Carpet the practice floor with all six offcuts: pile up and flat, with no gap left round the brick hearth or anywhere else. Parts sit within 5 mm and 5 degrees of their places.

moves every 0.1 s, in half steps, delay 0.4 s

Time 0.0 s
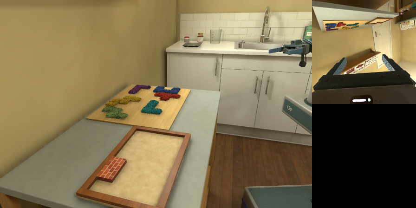C524 R649554533406507466533489406110e700475508

hold
B504500497
B514500488
B528499475
B542499461
R498500500 B553498452
B561497446
B566496441
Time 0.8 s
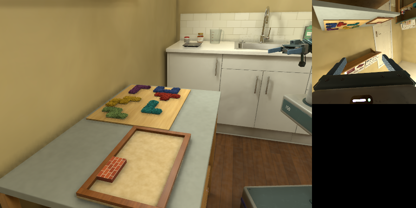C524 R646554534405507469530489405110e697475508

B567496442
B564497446
B557497452
B548498459
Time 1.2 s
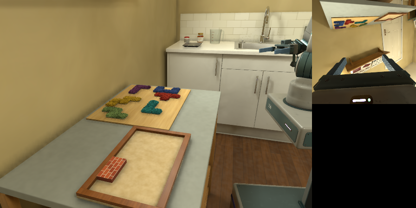C524 R633554541402507483516489402110e679475507

B535499469
B521499483
R502500500
hold
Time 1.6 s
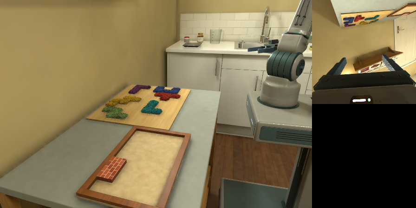C524 R620554550400507498502489401110e661475510

hold
hold
hold
hold
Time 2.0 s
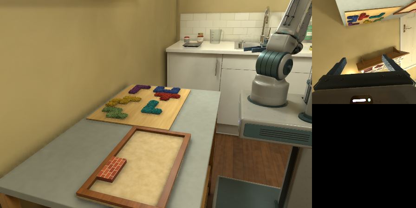C524 R618554552400507501499489401110e657475511

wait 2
R498502500
R496504500498498498500
R492506501498494496500
R490510499496492496500
R488512499495492494500e491502515
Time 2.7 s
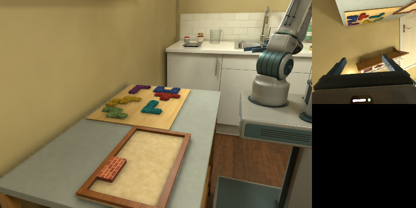C524 R618554552400507501499489401110e657475511

R486514499493492495500e488502519
R482516500493490493500e484502522
R480520498493488491500e486504523
R478522498491486489500e482504524
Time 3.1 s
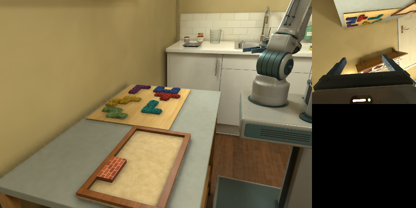C524 R616556552400509496502486401110e657475513

R476526498491484489500e480504526
R474528496491482487500e479506528
R474530496491480485500e475504531
R471530495490480483500e471504531
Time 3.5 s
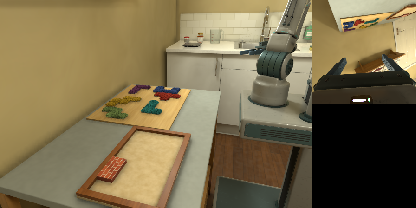C524 R613559551402514489509482402110e653476517

R469534495490480481500e465504531
R469534495490478481500e461504532
R469536493492478479500e459506532
R469538493492476479500e455506532
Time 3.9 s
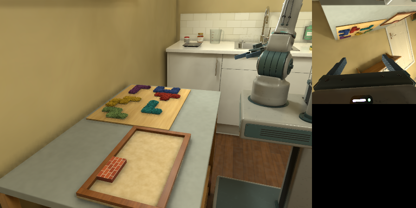C524 R607565551406522475519474405110e649477524

R469540491494476476500e451506531
R469540491494474474500e445506529
R469540491495474472500e440506526
R469542491497474470500e436506522
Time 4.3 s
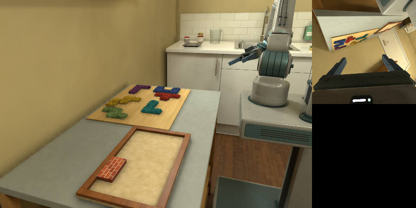C524 R601572549415532459529464411110e640478530

R471542493499474470500e432508521
R471540493501472470500e429508517
R471540495503472470500e427508513
R469540495505472469500e422508507
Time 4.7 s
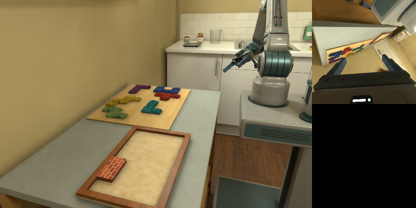C524 R595580548430544444537455419110e629480536

R469538495507472469500e420508502
R468538497511470469500e417508494
R468534501513470469500e416508488
R468532501515470470500e416508482
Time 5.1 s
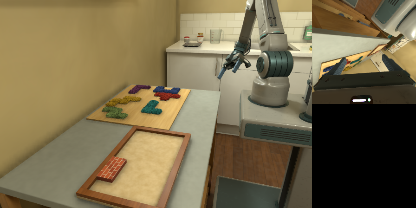C524 R589589546453557433542447426110e614481539

R466530503517472472500e417508476
R462528506520472474500e419510470
R459526508522472474500e420510465
R457522508524470476500e422508459
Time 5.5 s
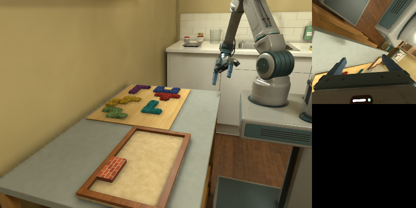C524 R583596546481570431545443431110e597483537

R454518506524470478500e425508451
R450514507526472481500e428510444
R446512507529472483500e432508440
R442508507529472485500e438508438
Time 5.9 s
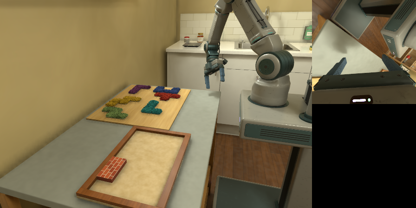C524 R575602547508580440548444432110e581485530

R438506506529472487500e444510435
R436502502529472491500e449510430
R432498498529472493500e453506426
R431496494530472495500e459508426
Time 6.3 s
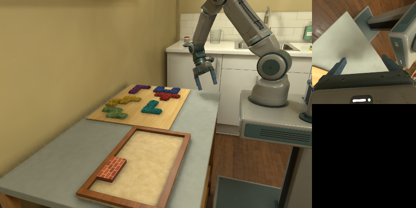C524 R565605549529587460555450433110e567487518

R427494493528474497500e465508427
R427492489526474500500e471508426
R426488487526476502500e475508428
R428486483526476502500e481506427
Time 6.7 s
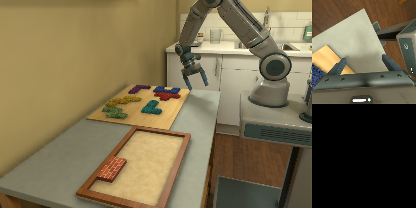C524 R552605549540590485565460435110e558488504

R430484479524476504500e485506429
R431484474522476504500e490506433
R433484472521478506500e494506434
R437484472519480506500e496506438
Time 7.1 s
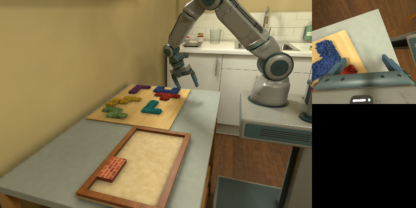C524 R537603547541591509576472441110e553490489

R441482469517482506500
R443482469517482506500
R449484469515484507500
R453486468513484507500
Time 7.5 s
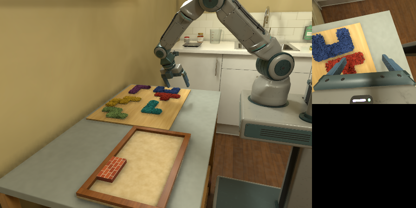C524 R523600541535589529585483451110e551491476

R459486470511486507500
R463486473509488505500e504504461
R470488479509490505500
R474490480507492505500
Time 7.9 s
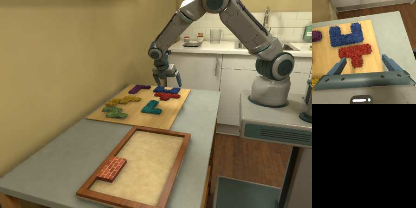C524 R513596535527587542591491460110e552492467

R480492484504494504500
R485492487504494502500
R491496493502496502500
hold
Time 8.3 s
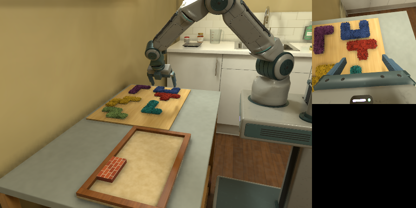C524 R505594530519585549594498467110e553493460

hold
hold
hold
R500500498
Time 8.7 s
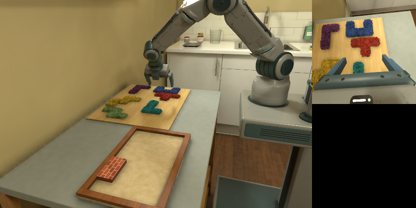C524 R503593528516584552595500470110e553492458

hold
hold
hold
R502502500500500500463
R505514508
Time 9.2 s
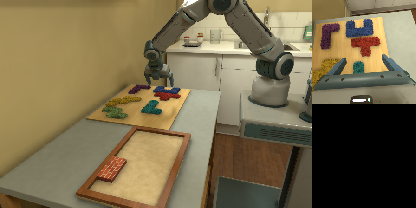C524 R503593527516584551595500470110e553492458

R510530517
R515548527
R519556532
R517548527
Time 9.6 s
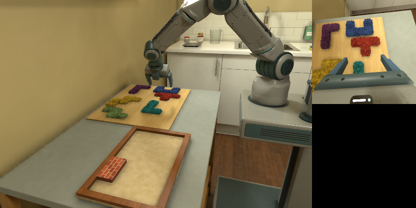C524 R503594528516584552595500470073e553493458

R512532519
R505516508
R502508504
hold
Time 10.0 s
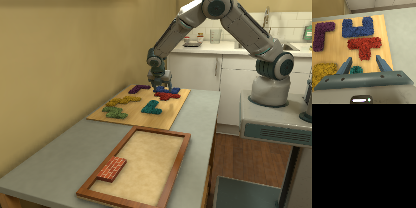C524 R506604533516584551595500470073e548497460

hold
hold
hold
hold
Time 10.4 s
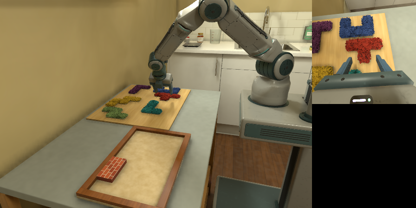C524 R507606534516584551595500470073e547498461

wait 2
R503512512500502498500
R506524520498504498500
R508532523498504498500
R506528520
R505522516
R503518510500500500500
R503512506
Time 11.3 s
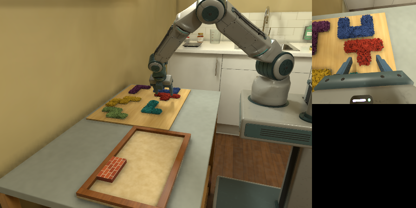C524 R508610537518585550595499468073e545501463

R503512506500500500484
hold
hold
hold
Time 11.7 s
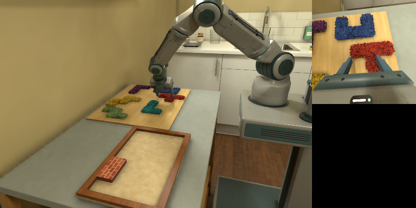C524 R508612539519584550595498468073e543503465

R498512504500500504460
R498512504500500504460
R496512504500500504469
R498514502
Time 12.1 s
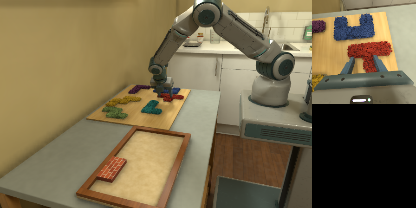C524 R509612539520584550595497468057e543503465

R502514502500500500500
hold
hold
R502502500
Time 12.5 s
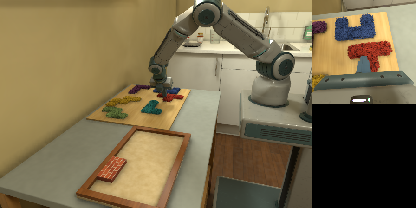C524 R508612540519584550595499468000e543503465

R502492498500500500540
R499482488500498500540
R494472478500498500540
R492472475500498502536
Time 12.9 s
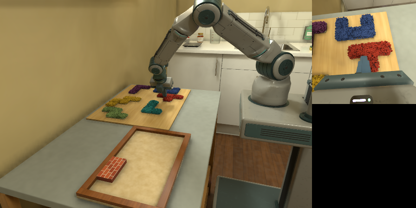C524 R508612540518584550595499468000e543503465

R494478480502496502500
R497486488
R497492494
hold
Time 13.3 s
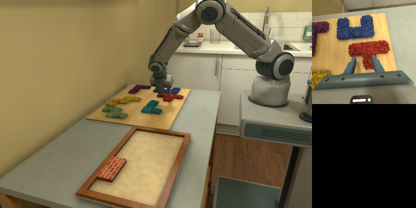C524 R507608536518584551595499469073e546500462

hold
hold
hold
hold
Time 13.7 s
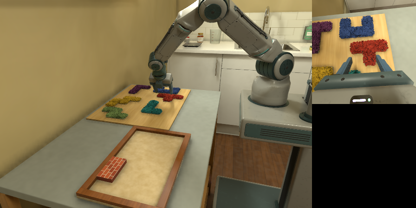C524 R507606535516584552595500470073e547499461

R518510496
R529520493498498500500
R530528497
R519530506
R511528513
R507522513
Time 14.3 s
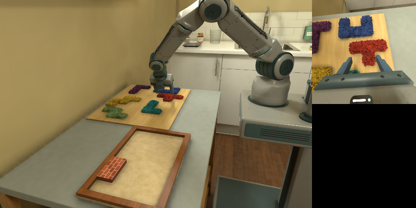C524 R510608534516584551596500471073e547498460

hold
R500504502
hold
R500500500500500502484
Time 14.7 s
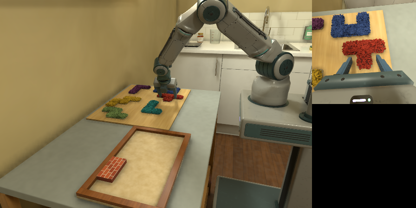C524 R513613536516584551596499471073e545501461

hold
hold
hold
R500502500500498500460
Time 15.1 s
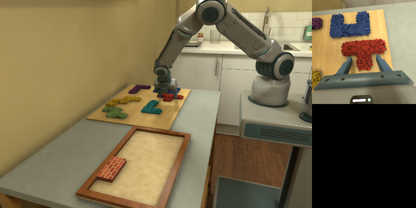C524 R513614536516585551596500471061e545501461

R500502500500498500460
R500502500500500500490
R500502502500502500490
R500502502500500500490
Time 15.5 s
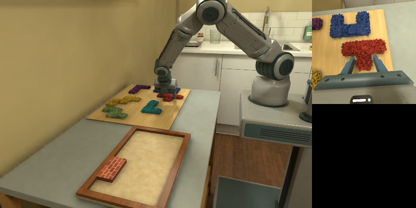C524 R513614536515585551596500471047e545501461

hold
hold
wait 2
R500476500
R500450496500498500500
